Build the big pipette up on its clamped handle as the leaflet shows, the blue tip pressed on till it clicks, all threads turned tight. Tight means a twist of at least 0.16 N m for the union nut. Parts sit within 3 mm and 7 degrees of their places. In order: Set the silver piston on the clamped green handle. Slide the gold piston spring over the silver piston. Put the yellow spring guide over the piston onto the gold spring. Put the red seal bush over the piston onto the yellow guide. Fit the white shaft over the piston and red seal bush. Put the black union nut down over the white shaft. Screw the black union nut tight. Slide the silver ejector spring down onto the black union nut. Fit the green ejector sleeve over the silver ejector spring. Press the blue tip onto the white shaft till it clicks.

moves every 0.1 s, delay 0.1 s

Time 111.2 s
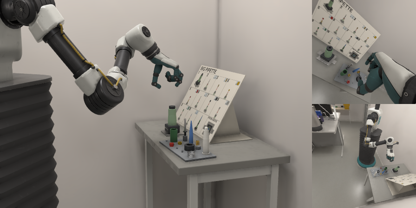C513 R512573622504600501595496530037t515511614i515581612m506544575r490540566l479539560e460566550

R508514505500492499500t500502495i500500499m500500499
R508515506500491499500t499502499i500499500
R508515506501491499500t500507499i501494499m500500498r500500499l500501499
R508515505501491499500t501504496i501496497m500500501r500500501l500501500
R509515505501491499500m500500501r500500501
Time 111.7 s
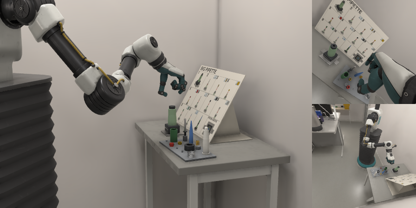C513 R517582625505600503589494545028t515517610i516576610m506544573r490540565l479539559e461565545

R509516506501491499500t501503497i500498498r500500501l500500501
R508516505501491499500t501504499i501496500
R508515505500491499500i501495500
R509515505500491499500t500503500i500495500
R509515506501491499500t500502500i500495500
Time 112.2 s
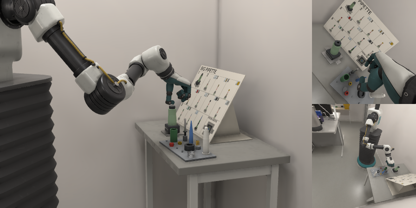C513 R522591628506600504580493559021t517522606i517571608m506544574r490540566l478539560e462564542

R509515506501491499500
R508514505501491499500t500503500
R507513505501492499500t500503500
R507512504501493499500t501503500i500499500
R506510504501494499500t500501499i500497499r500500499l500500499
